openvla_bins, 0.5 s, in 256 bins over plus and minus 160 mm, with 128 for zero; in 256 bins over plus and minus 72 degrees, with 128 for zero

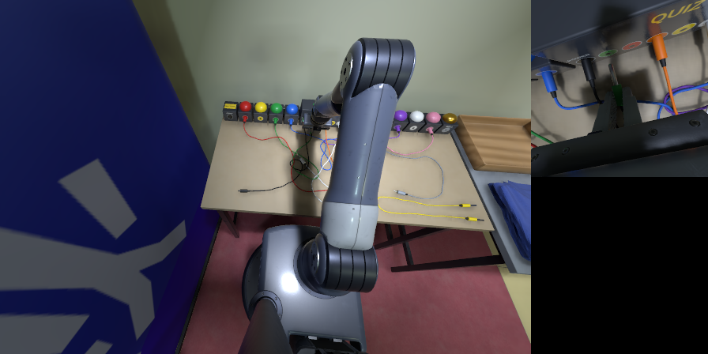R 210 -211 893, 2 13 99, 100 7 -3, 12. Base. Head 5 62. Camera 729, 0 -47 -88

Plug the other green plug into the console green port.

129 123 132 127 128 129 0 128 128 128 128 128
